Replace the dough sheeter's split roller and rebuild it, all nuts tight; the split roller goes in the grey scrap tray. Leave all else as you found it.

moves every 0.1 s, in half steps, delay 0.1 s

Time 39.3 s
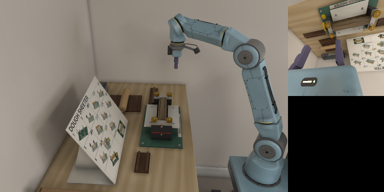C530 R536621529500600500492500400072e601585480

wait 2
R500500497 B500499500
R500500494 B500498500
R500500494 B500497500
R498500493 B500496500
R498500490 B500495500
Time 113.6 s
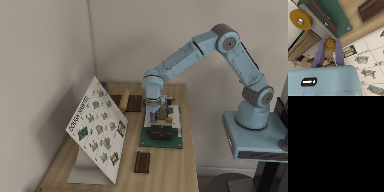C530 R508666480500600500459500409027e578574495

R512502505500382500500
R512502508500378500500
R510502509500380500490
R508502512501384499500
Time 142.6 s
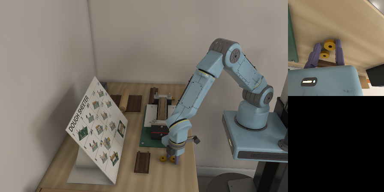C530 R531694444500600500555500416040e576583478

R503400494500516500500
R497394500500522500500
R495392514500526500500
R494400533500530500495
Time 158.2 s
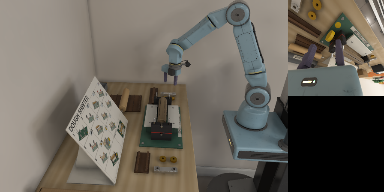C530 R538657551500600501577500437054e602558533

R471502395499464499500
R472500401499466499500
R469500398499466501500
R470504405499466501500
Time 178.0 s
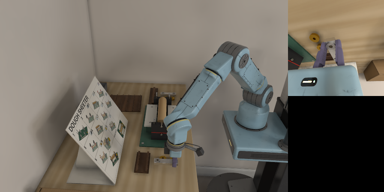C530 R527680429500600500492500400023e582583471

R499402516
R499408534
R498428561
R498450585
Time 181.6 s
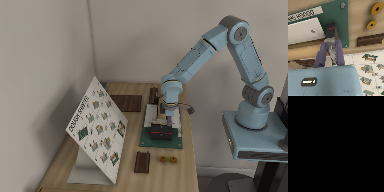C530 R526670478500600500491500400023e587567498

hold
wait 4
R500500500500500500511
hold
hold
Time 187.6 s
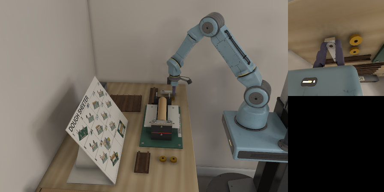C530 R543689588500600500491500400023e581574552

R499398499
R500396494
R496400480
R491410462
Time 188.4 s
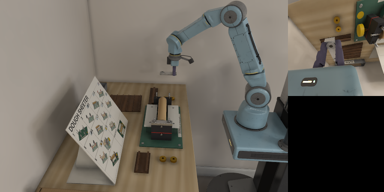C530 R540653574500600500491500400023e599559536

R471500398
R473502399
R476508405
R476518410
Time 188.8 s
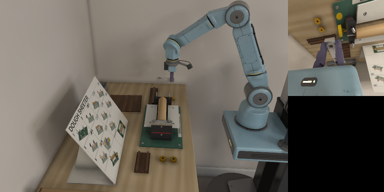C530 R534652552500600500491500400023e600558528

R483536441e476510476
R492544473
R498532493
hold
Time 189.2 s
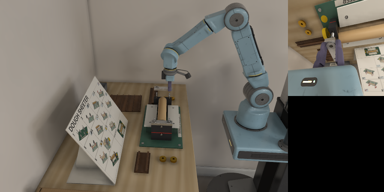C530 R531659538500600500491500400023e596560523

hold
hold
R500500500
R500504500
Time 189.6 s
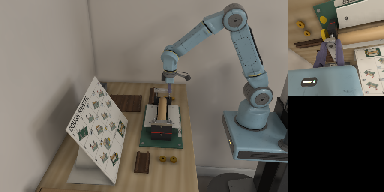C530 R531660538500600500491500400023e595560523

R500508500
R500510500
R500512500
R500512500
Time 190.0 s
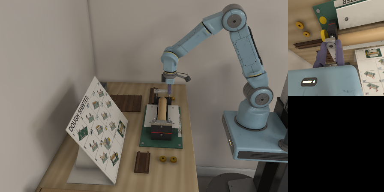C530 R531662538500600500491500400023e594560523

R500510500
R500510500
R500510500
R500510500
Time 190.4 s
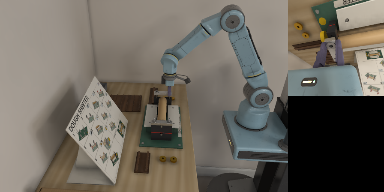C530 R531665538500600500491500400023e593561523

R500510500
R500510500
R500512500
R500512500
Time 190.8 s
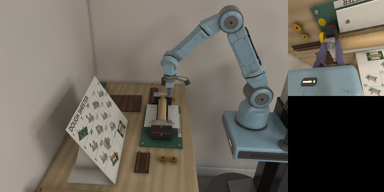C530 R531667538500600500491500400023e591562523

R500510500
R500510500
R500510500
R500510500
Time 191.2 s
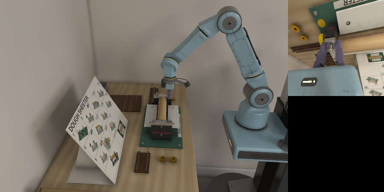C530 R531670538500600500491500400023e590563523

hold
hold
R500504500500500500511
hold
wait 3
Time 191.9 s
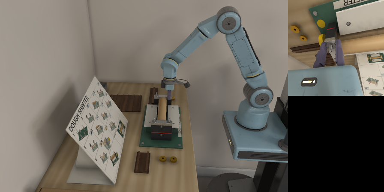C530 R531670538500600500491500400023e589563523

hold
hold
hold
R498468496
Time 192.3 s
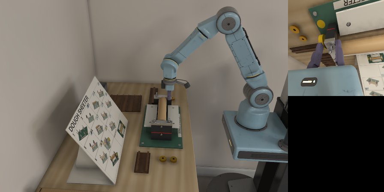C530 R531671538500600500491500400034e589563523

R500440497500500500508
R509436522
R515450555500502500500
R520472578
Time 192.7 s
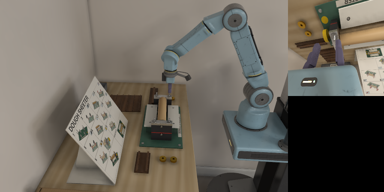C530 R532659541500600500491500400042e595560523

R524492590500502500500
R524510595
R525524594500502500500
R519548571
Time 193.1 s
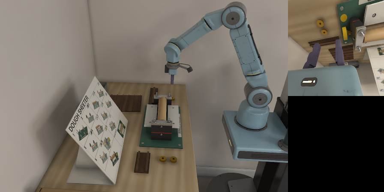C530 R537659561500600500490500401042e597559530

R514576550500502500500
R505592527
R502594510
R500588500
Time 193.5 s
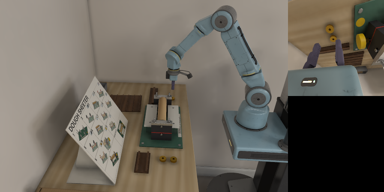C530 R539676571500600500489500401042e589565538

R500570500
R500538500501502501500
hold
hold
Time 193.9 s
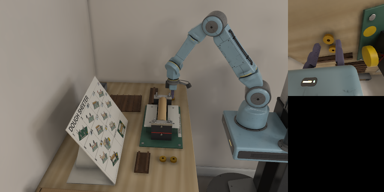C530 R539688571500600500488500401042e581571542

hold
R500520503
R500536506
R500530506
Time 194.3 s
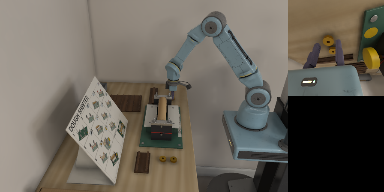C530 R539691571500600500488500401042e580572543

R500512503500500500477
R502504504
R500502508
hold
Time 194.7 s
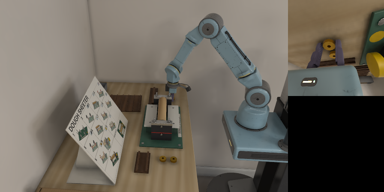C530 R539694572500600500488500401029e577575545

R500498503
hold
hold
R500500500500500500490
hold
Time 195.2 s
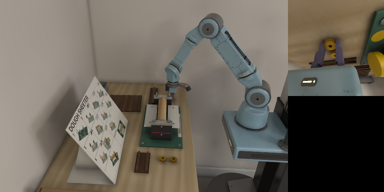C530 R539694573500600500488500401027e578575545

hold
R503470500500480500500
R506436500500458500500
R508406500500442500500
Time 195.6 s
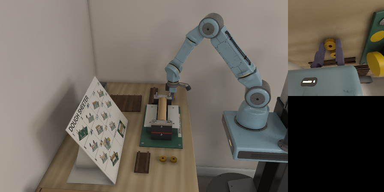C530 R540692573500600500494500400027e579573545

R508392500500430497500
R508390494499416499500
R505400486500406500500
R499422475500396500500
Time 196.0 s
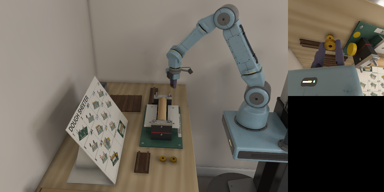C530 R541669572500600500545500411027e595563543

R495446461499392499500
R489466452499388499500
R486480447499386499500
R482494443499388499500
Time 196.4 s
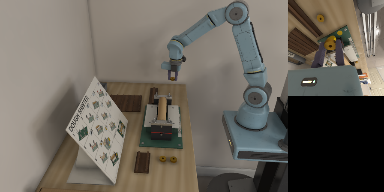C530 R540656564500600500596500473027e604558540

R479500440499388499500
R476502437499386499500
R475504442497390500500
R477522454497396500500
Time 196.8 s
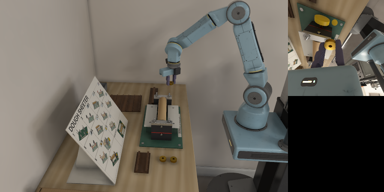C530 R536655551501600501583499555027e604558540

R482538473500412500500e473518530
R491528489500448500500
R497508497500482500500
hold
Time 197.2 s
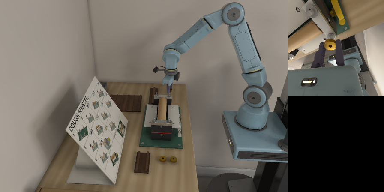C530 R532660544500600500536500593027e599561544

hold
R501502501
R501504501
R501510501e498504514
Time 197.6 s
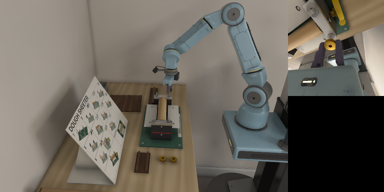C530 R532660544500600501534499594027e599561544

R501512501
R500510500
R500510500
R500512500
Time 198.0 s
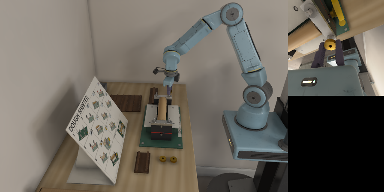C530 R532662544500600500535500594027e598562546

R500512500
R500512500
R500510500
hold
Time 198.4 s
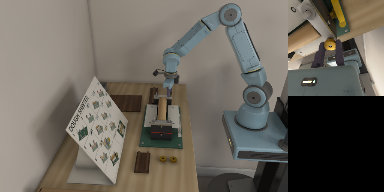C530 R532665544500600501535499594027e597563547

R500506503
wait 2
R504504498500546500500
R508502494500594500500
R507502493501610501500
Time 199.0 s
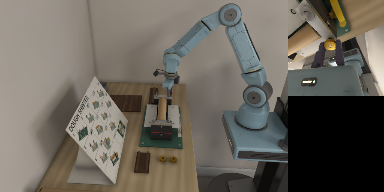C530 R533665544500600500547500588027e597563546

R505502491501606501500
R502502491501606501500
R501502490501610501500
R498502490501610501500
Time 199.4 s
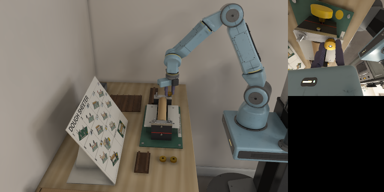C530 R534665541501600500596499527027e597561539

R495500490501606501500
R494500492501606501500
R491500492504608501500
R488500495503608500500
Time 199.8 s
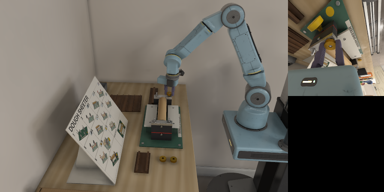C530 R534665539500600499585499448027e596560533

R487500496501610501500
R487500499501612501500
R486500501501612501500
R486500503503612500500
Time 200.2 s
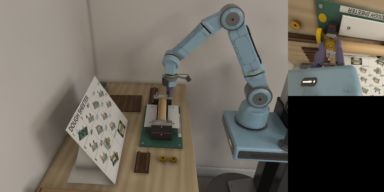C530 R532666537500600499519499402027e593561528

R486500506503612500500
R489500509503610500500
R491500510503612500500
R492500512501614499500
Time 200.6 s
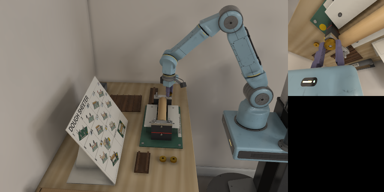C530 R529666538500600499439499421027e591562523

R494500513501612499500
R498500514501610499500
R501500514501610499500
R502500513500610497500
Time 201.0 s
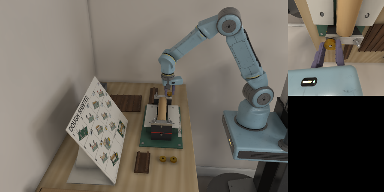C530 R528666541499600499400499495027e588563517

R505500513500610497500
R508500510500612497500
R509500508500610497500
R510500507499612499500
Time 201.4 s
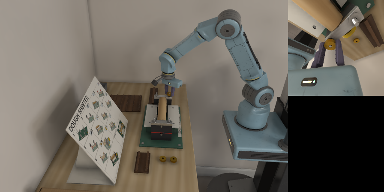C530 R529666543500600500430500571027e586565511

R510500504499612499500
R511500499499610499500
R510500498499610499500
R510500495499610499500
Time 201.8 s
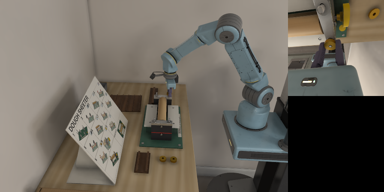C530 R532666544500600500507500600027e584568502

R510500492499614499500
R505500494500584500500
R500500497500534500500
hold
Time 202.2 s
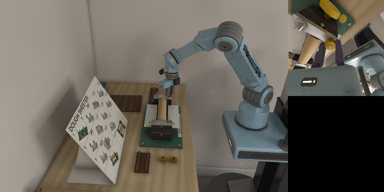C530 R534666543500600500574500567027e581572491

hold
R500498503500500500511e495506493
R503498506500492500500e496506496
R499500510500450500500
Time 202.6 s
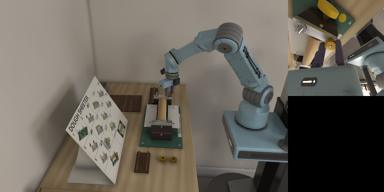C530 R534666544500600500577500564030e581573490

R492500512500404500500
R485500508500386500500
R482500505500384500500
R482500502500382500500
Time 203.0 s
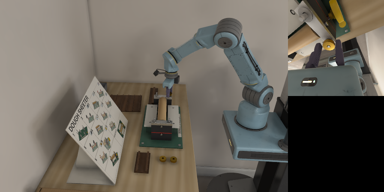C530 R532666545500600500527500596038e583570498

R483500498499384501500
R484500491500382500500
R485498489500382500500
R488500486500382500500
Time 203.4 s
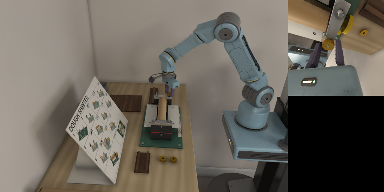C530 R528666545500600500442500581038e584566508

R492500485500382500500
R495500482500382500500
R498500482500382500500
R505500483499382499500
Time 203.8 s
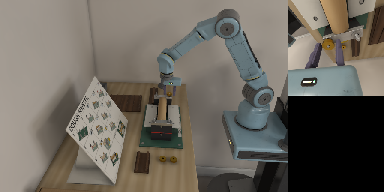C530 R526666541500600500400500505038e587564515

R509500484499384499500
R511500485500384500500
R514500488500382500500
R515500492500388500500
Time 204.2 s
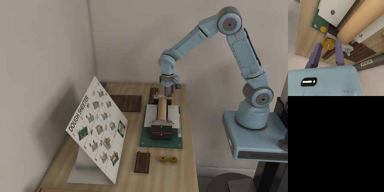C530 R528666538500600500435500424038e590562521

R518500495500388500500
R518500501500390500500
R517500505499390499500
R516500506499388499500
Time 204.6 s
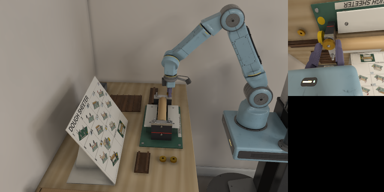C530 R532666537500600500514500401038e593561526

R515500508500394500500
R512500511500396500500
R511502515499394499500
R506502517499394499500
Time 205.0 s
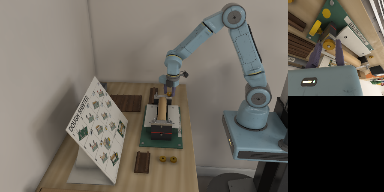C530 R535666538500600500583500445038e596560532

R501500517500394500500
R498500517500396500500
R496500516499392499500
R495500514499402499481
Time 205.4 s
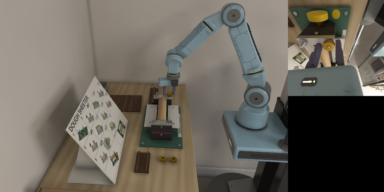C530 R535666542500600500597500523038e597561539

R492500506499438499500
R491502498500488500500
R497500492500542500500
R505500491500586500500
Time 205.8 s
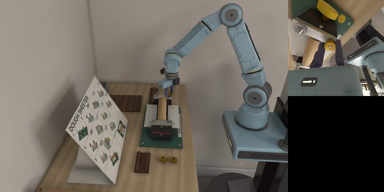C530 R534666543500600500577500563027e597562543

R504500487501604501500
R501500487501608501500
R498500487501606501500
R495500487501610501500
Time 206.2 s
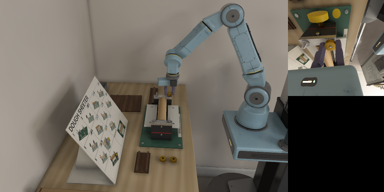C530 R535666541500600500600500497027e596561537

R492500488501608501500
R490500491501606501500
R488500492501608501500
R486500495501608501500
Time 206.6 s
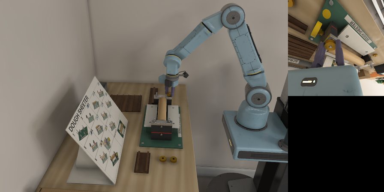C530 R534666538500600499565499424027e595560531

R484500496503610500500
R483498501503612500500
R483498504503614500500
R485498508503614500500
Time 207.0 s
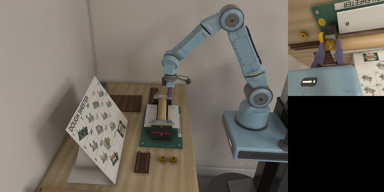C530 R531666537501600499487499401027e592561526

R485498511503614500500
R488498513503618500500
R491498516503618500500
R494498516501620499500
